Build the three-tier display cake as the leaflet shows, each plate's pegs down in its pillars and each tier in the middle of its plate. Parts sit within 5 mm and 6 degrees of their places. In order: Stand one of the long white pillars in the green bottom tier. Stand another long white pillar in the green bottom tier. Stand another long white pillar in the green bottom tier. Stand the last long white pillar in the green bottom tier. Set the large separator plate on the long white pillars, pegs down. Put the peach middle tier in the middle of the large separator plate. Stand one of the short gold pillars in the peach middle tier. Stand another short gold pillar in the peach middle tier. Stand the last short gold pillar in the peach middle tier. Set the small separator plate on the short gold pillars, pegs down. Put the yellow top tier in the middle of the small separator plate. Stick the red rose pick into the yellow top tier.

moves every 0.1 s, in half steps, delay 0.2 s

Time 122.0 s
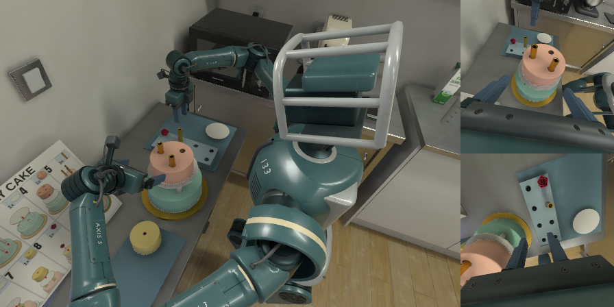C547 R469653435500600499540501592040e534604472 L454643362529564572593500463110e471622256

R485582561
R489566542
R493548522
R497526508
hold
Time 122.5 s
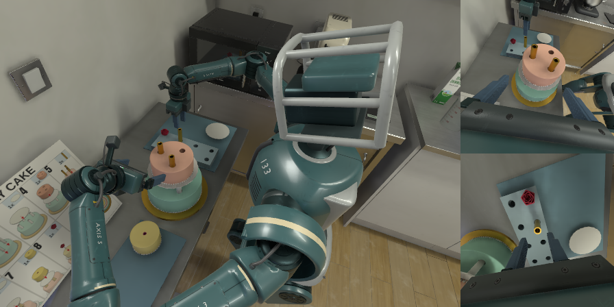C547 R466675450500600499540501592040e536614474 L454643362529564572593500463110e471622256

hold
R500500500501500498500
hold
hold
hold
R500512497500500500497
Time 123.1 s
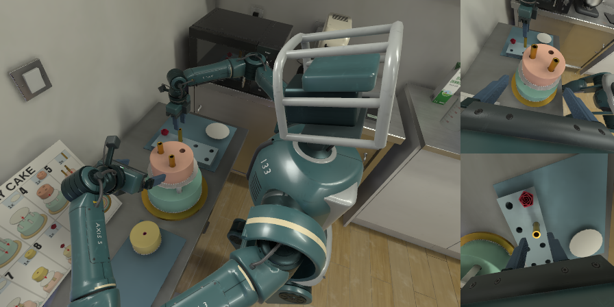C547 R466676450501600500540500592040e535614474 L454643362529564572593500463110e471622256

R500528497500498500491
R500546497
R500552500500500500497
R500548500
R500534500
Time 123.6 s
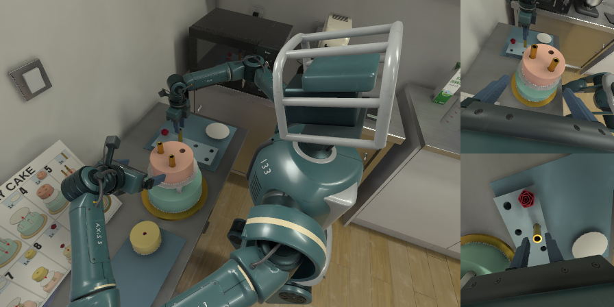C547 R466684450501600500539500592028e535617474 L454643362529564572593500463110e471622256

R498518499
hold
R500500500
R500498500499500502472
hold
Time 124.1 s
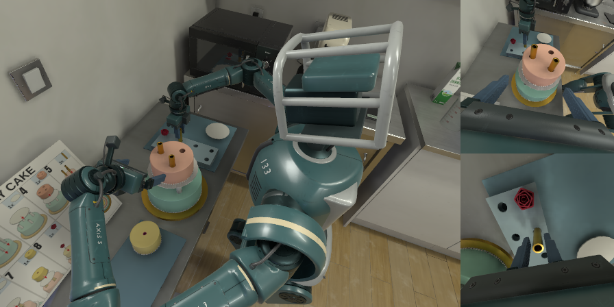C547 R465689450501600500540500592028e534619474 L454643362529564572593500463110e471622256

R500500500500500500500
hold
hold
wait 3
R500480500
R500458500
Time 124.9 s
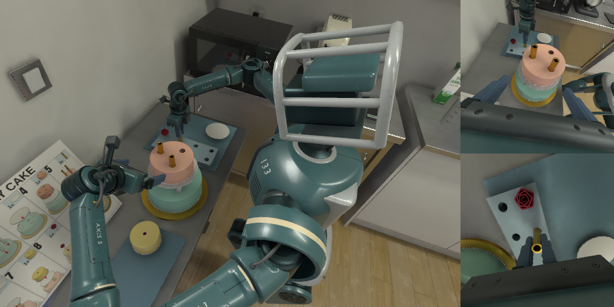C547 R465689450500600500540500592016e534619474 L454643362529564572593500463110e471622256

R500428500
R502410497
R503400485
R504398471e496454492
R508398459e494450488
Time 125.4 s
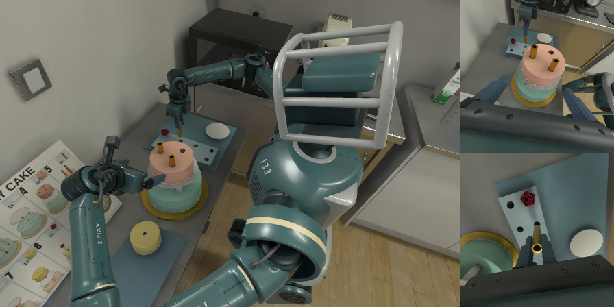C547 R466670448500600500540500592016e536612474 L454643362529564572593500463110e471622256

R510400453
R509402450
R509402450
R511408444500502500500
R513418435
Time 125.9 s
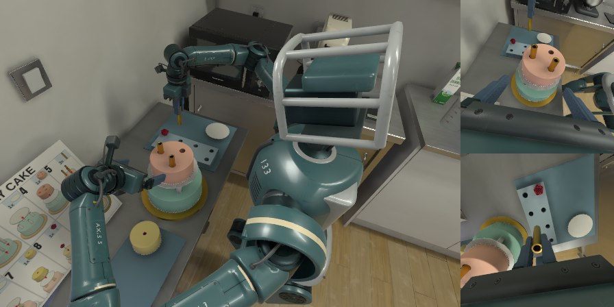C547 R468644436500600500539500592016e533600470 L454643362529564572593500463110e471622256

R515442419
R516468403
R520490395e470472463
R519500393
R520504395
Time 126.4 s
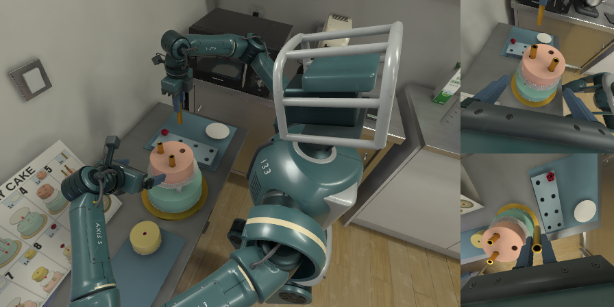C547 R472631414500600500540500592016e527592462 L454643362529564572593500463110e471622256

R519506403
R513514428
R507522456
R504518481
hold
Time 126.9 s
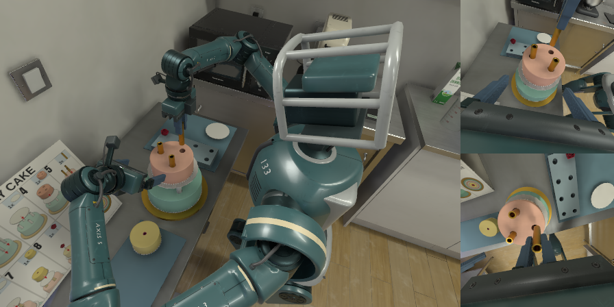C547 R476633394501600500540500592016e520589454 L454643362529564572593500463110e471622256

hold
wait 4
R499502502
R499508502
R499512502
R500512500
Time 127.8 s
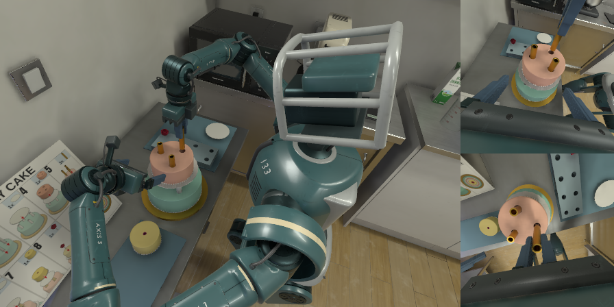C547 R476634393501600500540500592016e519589453 L454643362529564572593500463110e471622256

R500510500
R500510500
R500510500
R500510500
R500510500
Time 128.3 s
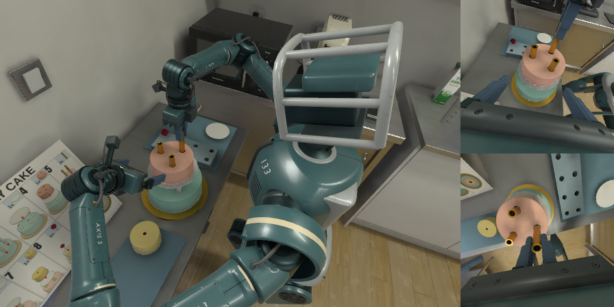C547 R476637393501600500540500592016e519591453 L454643362529564572593500463110e471622256

R500510500
R500508500
hold
hold
R500500500
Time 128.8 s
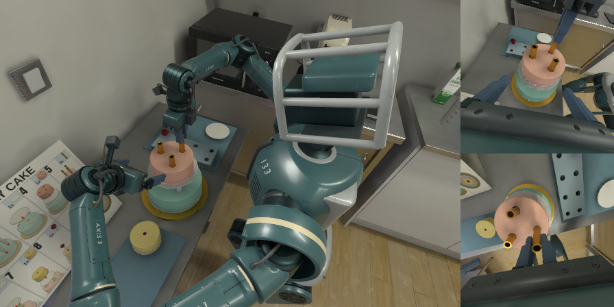C547 R476640393501600500540500592016e518592454 L454643362529564572593500463110e471622256

hold
R500506500
R500518500
R500530500
R500538500
R500538500
R500532500499498502500
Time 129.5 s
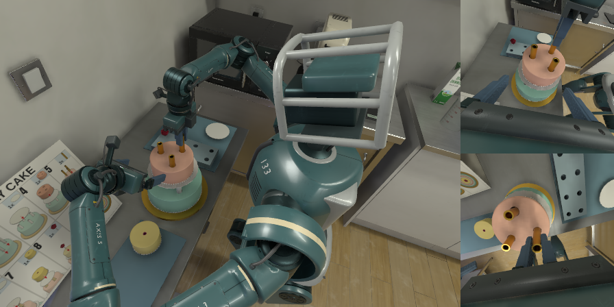C547 R476644393501600500540500592016e518594454 L454643362529564572593500463110e471622256

R500522500500498503514
hold
hold
hold
hold
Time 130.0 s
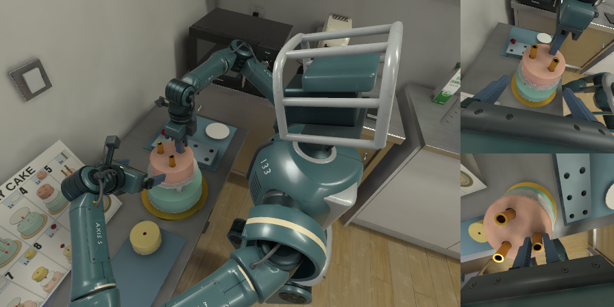C547 R476650393500600500539500592030e517596455 L454643362529564572593500463110e471622256

hold
hold
hold
hold
hold
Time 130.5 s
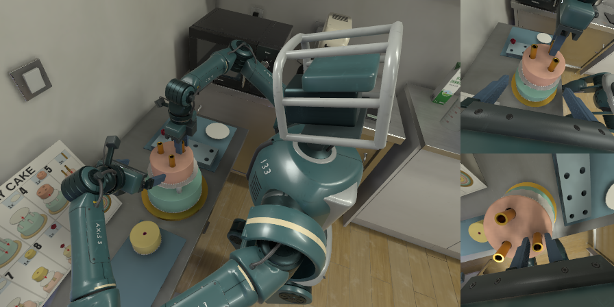C547 R476650393500600500539500592030e517596455 L454643362529564572593500463110e471622256

hold
R500478500500500500504
R499456504500500500510
R500440524
R501442550
R501464583500502497500
R500490604500502497503
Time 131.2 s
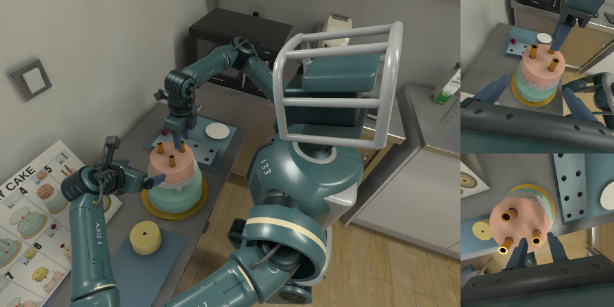C547 R476641396500600500539500592040e521593457 L454643362529564572593500463110e471622256

R503512614
R507522612500500500509e561524555
R514538607e564528552
R520552599502498501511
R526566593
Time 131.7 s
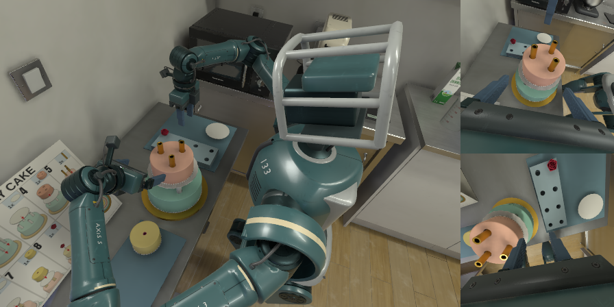C547 R477640420501600499540501592052e532597469 L454643362529564572593500463110e471622256

R527570589501500498514
R527572584
R527572584500500500514
R527572584
R526572586500500500514
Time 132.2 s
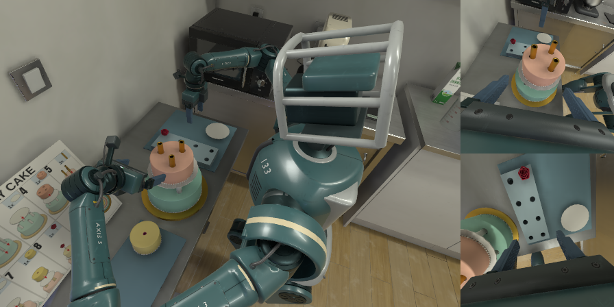C547 R484659446501600500540500592079e552610481 L454643362529564572593500463110e471621256

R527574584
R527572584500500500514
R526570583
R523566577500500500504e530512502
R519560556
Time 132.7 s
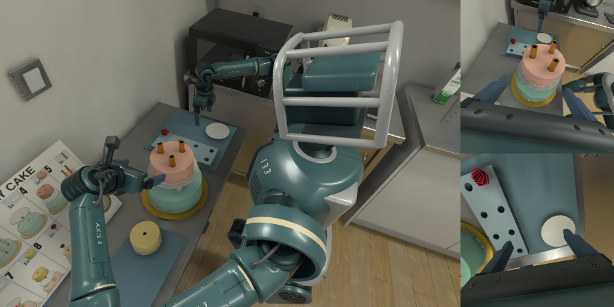C547 R491678469500600499539501592108e565618484 L454643362529564572593500463110e471621256

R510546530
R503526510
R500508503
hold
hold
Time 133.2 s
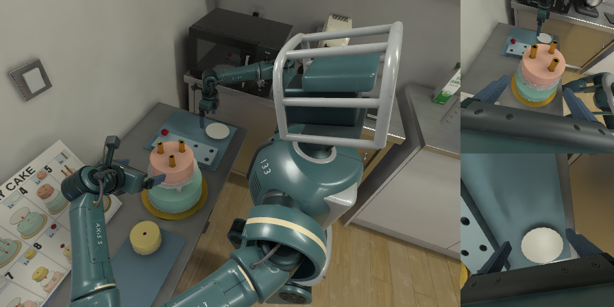C547 R494690479500600499540501592110e567619484 L454643362529564572593500463110e471622256

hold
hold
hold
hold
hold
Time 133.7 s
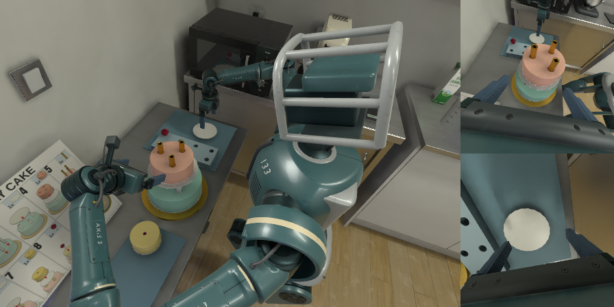C547 R494689479500600499540500592110e567619484 L454643362529564572593500463110e471622256

R492514497
R488530496
R489544495
R492548497
R497546498
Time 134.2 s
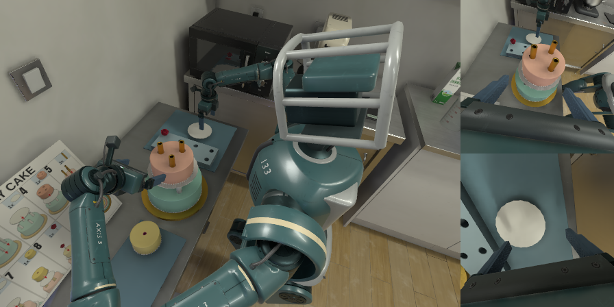C547 R493692478500600499540500592110e565620484 L454643362529564572593500463110e471622256

R501536498
R510520497
R516512495
R523510492
R525510493502500497485
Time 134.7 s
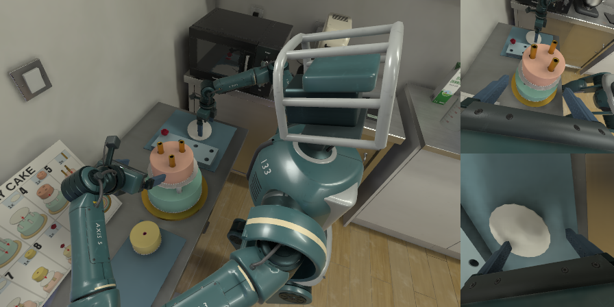C547 R492701477499600499540501592110e563623484 L454643362529564572593500463110e471622256

R520508497
hold
hold
R503508502
hold
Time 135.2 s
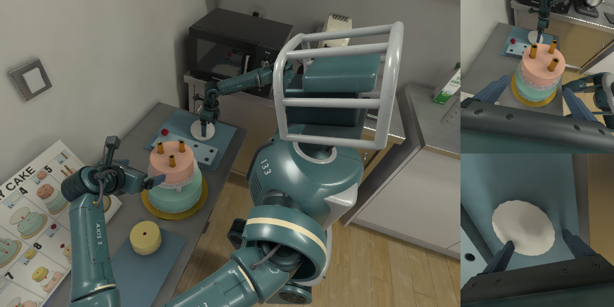C547 R496701476499600499540502592095e567623484 L454643362529564572593500463110e471622256

hold
R503498502
R503490502
R502480501
R500474500501500498512
R500468500
R496464502500500500511
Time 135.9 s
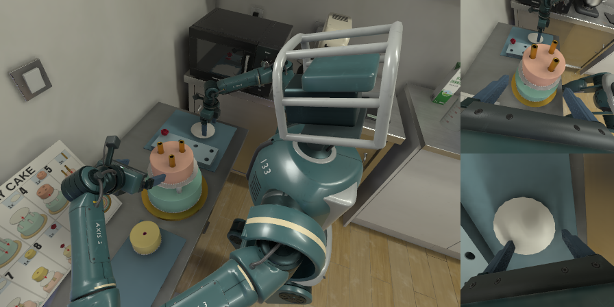C547 R496699476500600500540500592095e567622484 L454643362529564572593500463110e471622256

R478466503
R454472506
R438482507e441490492
R434488509e437488488
R442492508
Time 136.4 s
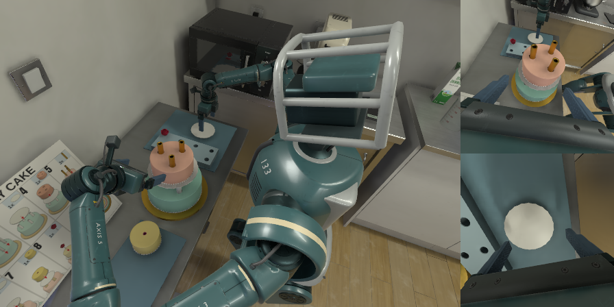C547 R490691477500600499540500592110e561620483 L454643362529564572593500463110e471621256

R454492506
R473494503
hold
hold
hold
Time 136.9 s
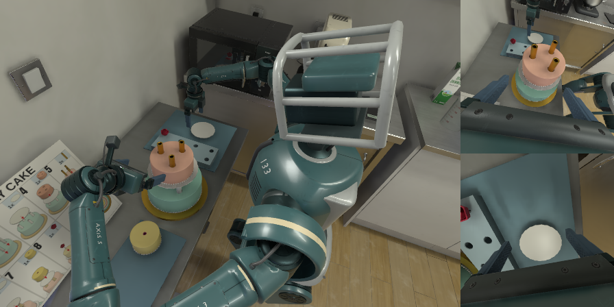C547 R478689478500600499540500592110e551619481 L454643362529564572593500463110e471621256

hold
R500518500
R501536498
R502548497
R501550498
R500546500
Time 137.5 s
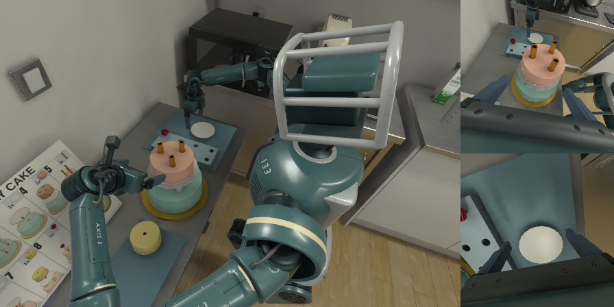C547 R478692478500600499540500592110e551620481 L454643362529564572593500463110e471621256

R503538500
R508522496
R516508492
R519500491
R518498493
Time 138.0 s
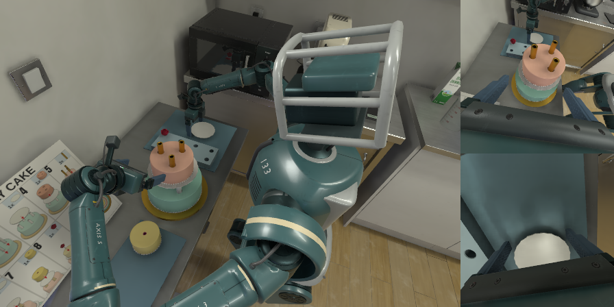C547 R479703478500600500540500592110e550624481 L454643362529564572593500463110e471621256

R511498495
hold
hold
R500500500500500500485
hold
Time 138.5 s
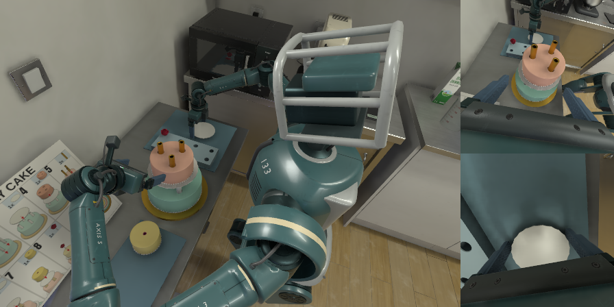C547 R483703476500600500540500592110e553624482 L454643362529564572593500463110e471621256

hold
hold
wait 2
R502482501
R500460500
R498434496
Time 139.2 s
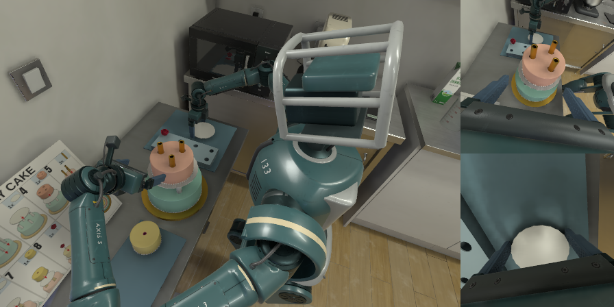C547 R483702476500600500540500592107e554623482 L454643362529564572593500463110e471621256

R498418486
R492410467
R487410446e488468496
R484414431e476466492
R483416425e473464490
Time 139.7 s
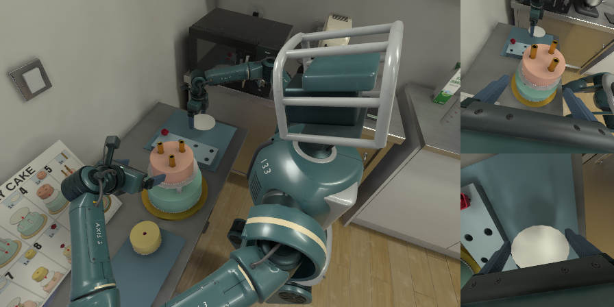C547 R482683471500600500540500592107e554617482 L454643362529564572593500463110e471621256

R482418423
R482418423500500500500
R483420421
R483418421
R482418423500500500500
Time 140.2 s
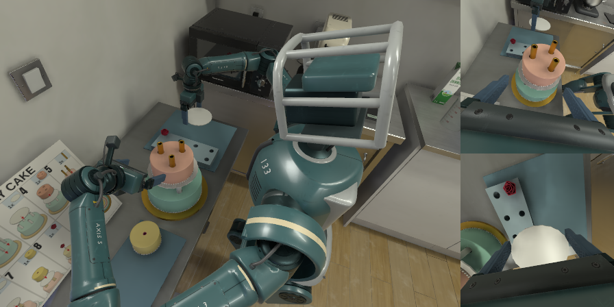C547 R477661452500600500539500592107e546608478 L454643362529564572593500463110e471622256

R481420421
R480430416
R478442407e446458455
R477462399500500500500e442462448
R475480392e440470444
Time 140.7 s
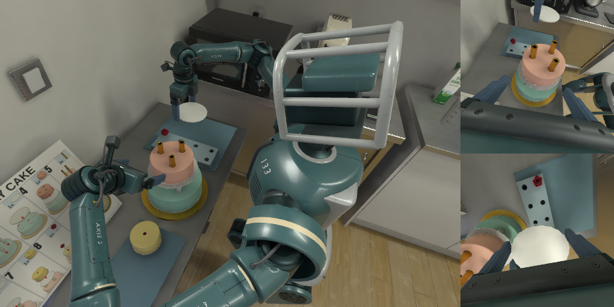C547 R473642431500600500539500592107e533598469 L454643362529564572593500463110e471621256

R475496388
R474500390
R477504396
R478502407
R483502428
